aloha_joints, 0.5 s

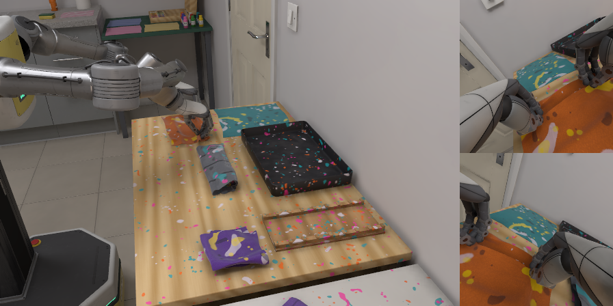R joints 80 46 -83 100 -133 59 -93, 651 -54 816, 5 15 -99, 100 2 6, 0, tips 18 47 132, 24 60 135, 6 61 133, -11 58 131. L joints 51 45 -65 118 25 -76 86, 638 94 816, 7 -16 -98, -100 -1 -7, 0, tips 18 -47 132, 24 -61 135, 7 -60 134, -11 -58 131. Torso joints 635. Base. Camera 528 -1284 1427, 16 86 -49, 98 -20 -4
[0.892, 0.791, -1.143, 2.056, 0.434, -1.329, 1.507, 0.00, 0.018, -0.047, 0.132, 0.024, -0.061, 0.135, 0.007, -0.060, 0.134, -0.011, -0.058, 0.131, 1.388, 0.801, -1.456, 1.738, -2.330, 1.036, -1.620, 0.00, 0.018, 0.047, 0.132, 0.024, 0.060, 0.135, 0.006, 0.061, 0.133, -0.011, 0.058, 0.131, 0.635, 0.000, 0.000, 0.000]

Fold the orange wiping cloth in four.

[0.897, 0.796, -1.135, 2.069, 0.449, -1.340, 1.507, 0.00, 0.018, -0.054, 0.130, 0.024, -0.054, 0.133, 0.007, -0.058, 0.134, -0.011, -0.057, 0.131, 1.393, 0.809, -1.451, 1.750, -2.328, 1.039, -1.616, 0.00, 0.018, 0.054, 0.129, 0.023, 0.054, 0.133, 0.006, 0.061, 0.134, -0.011, 0.058, 0.131, 0.635, 0.000, 0.000, 0.000]
